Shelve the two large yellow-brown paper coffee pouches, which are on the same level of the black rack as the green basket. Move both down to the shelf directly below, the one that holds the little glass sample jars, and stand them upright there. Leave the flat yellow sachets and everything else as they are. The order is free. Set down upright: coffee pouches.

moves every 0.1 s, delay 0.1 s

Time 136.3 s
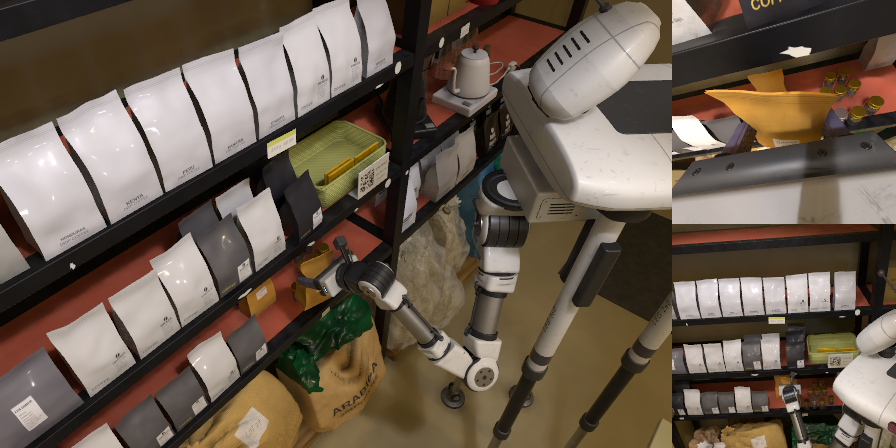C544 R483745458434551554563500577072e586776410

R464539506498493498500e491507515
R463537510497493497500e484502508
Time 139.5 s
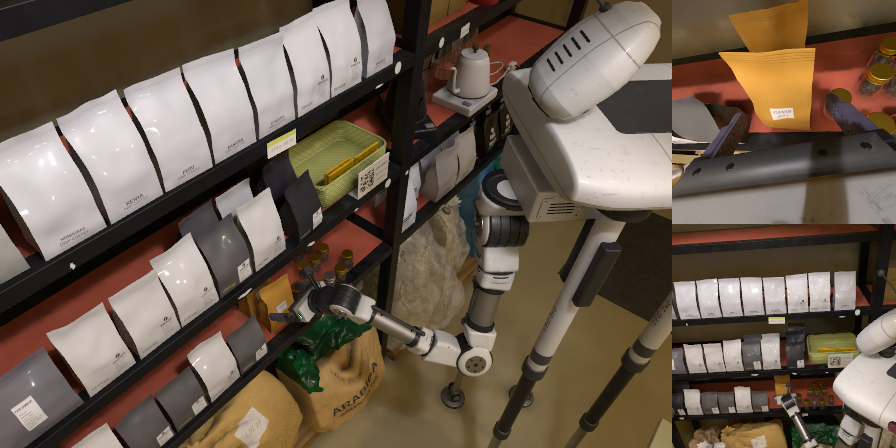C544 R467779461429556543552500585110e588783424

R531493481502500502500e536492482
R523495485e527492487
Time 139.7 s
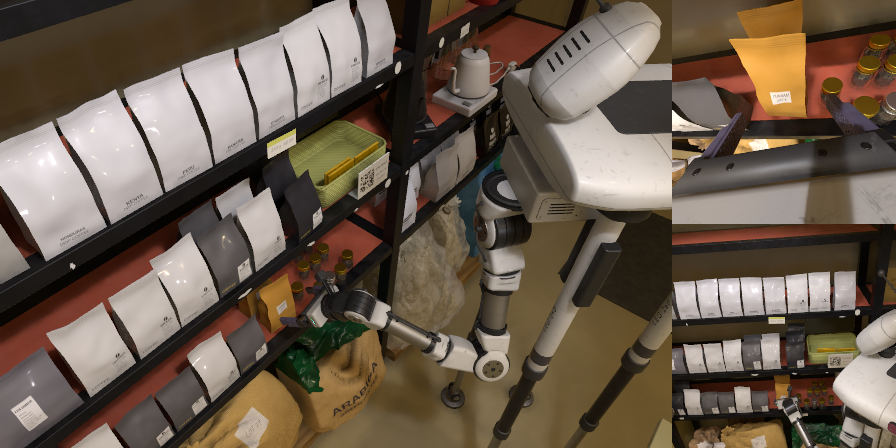C544 R475776456428554543552500586110e597781419

R513498491e515495493
hold
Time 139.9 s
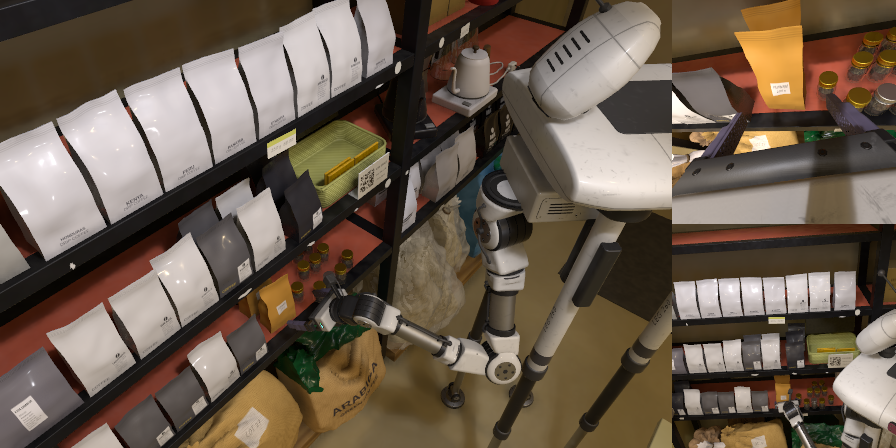C544 R479776453428553544552500586110e603780417

hold
hold
hold
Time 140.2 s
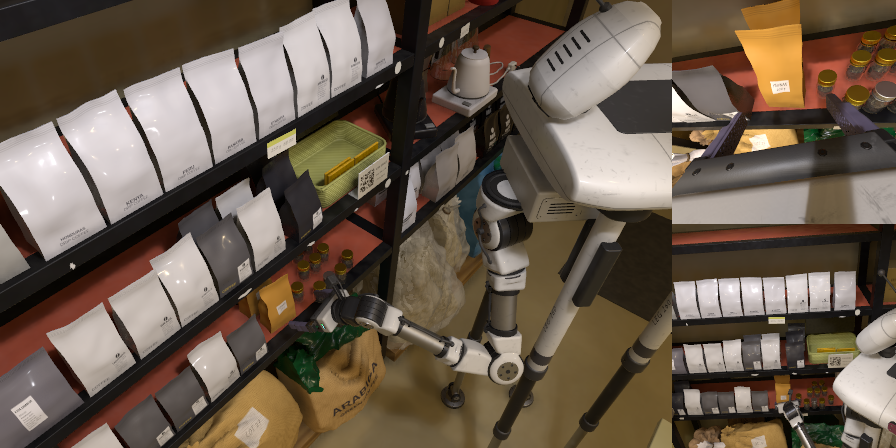C544 R479776453428553544552500586110e604779416

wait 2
R500500500500500501500
hold
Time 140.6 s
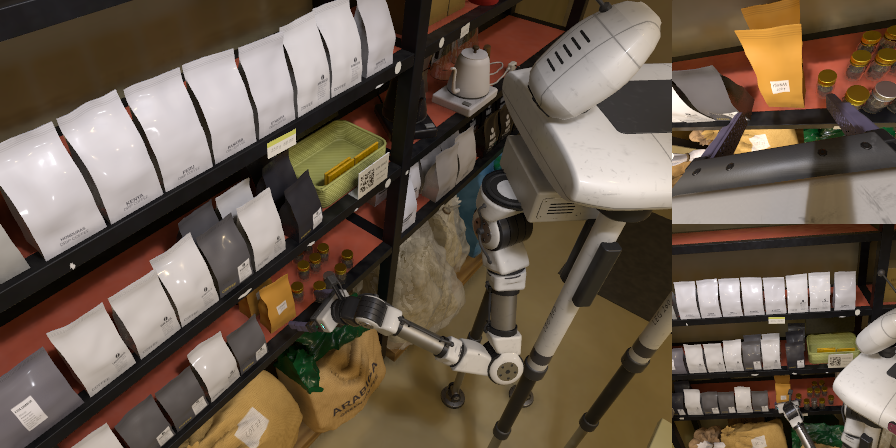C544 R479776453428553544552500586110e604779416

hold
hold
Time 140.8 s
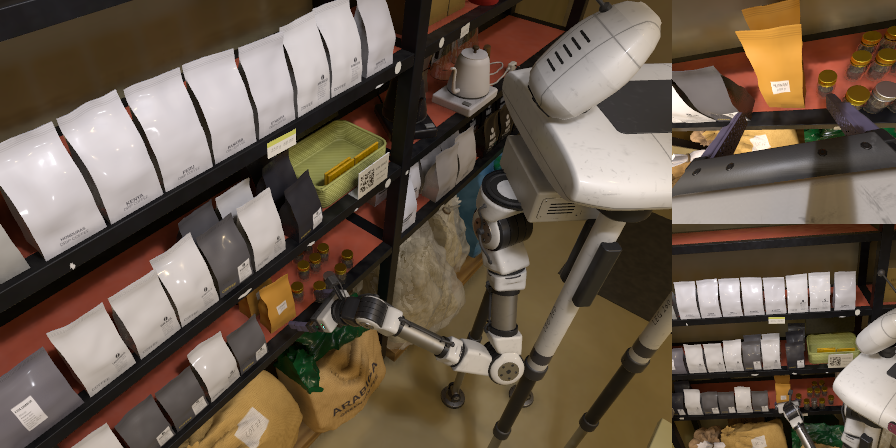C544 R479776453427553544552500586110e605779416

hold
hold
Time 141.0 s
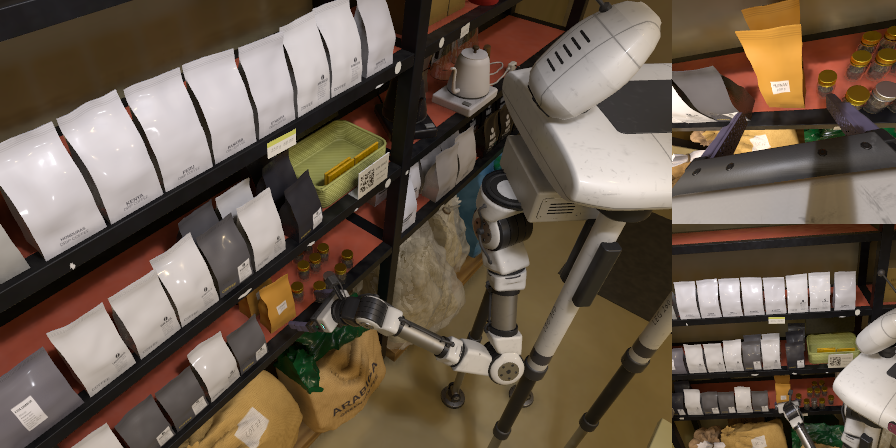C544 R479776453427553544552500586110e605779416

hold
hold
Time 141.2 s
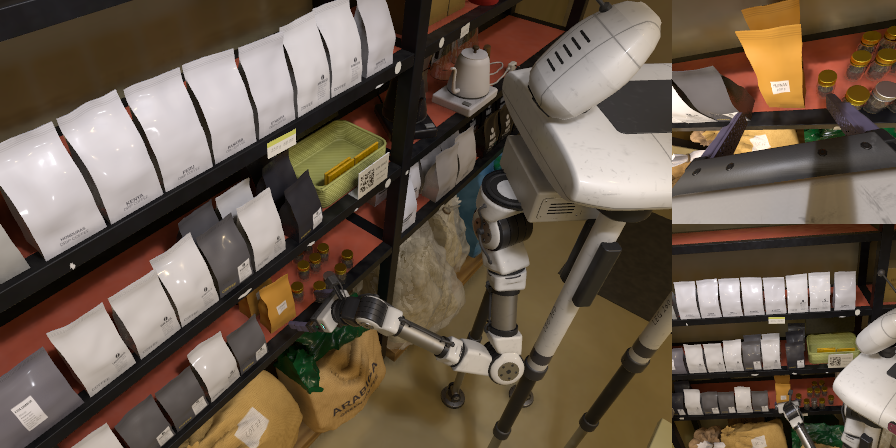C544 R479776453427553544552500586110e605779416

hold
hold
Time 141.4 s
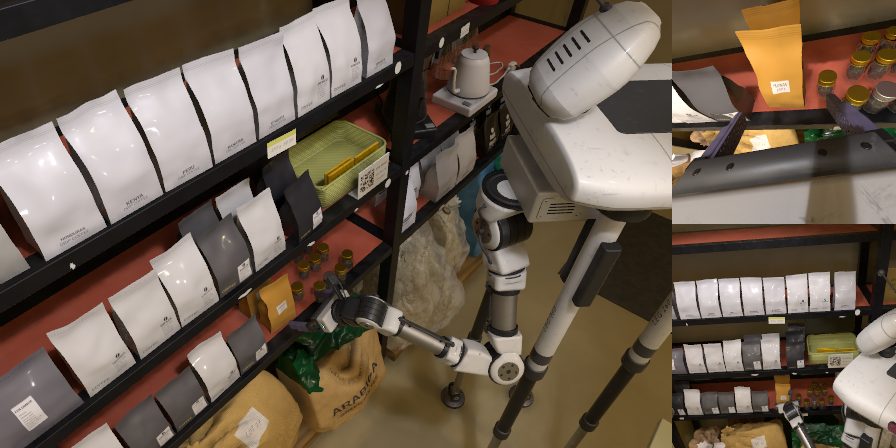C544 R479776453427553544552500586110e605779416

done
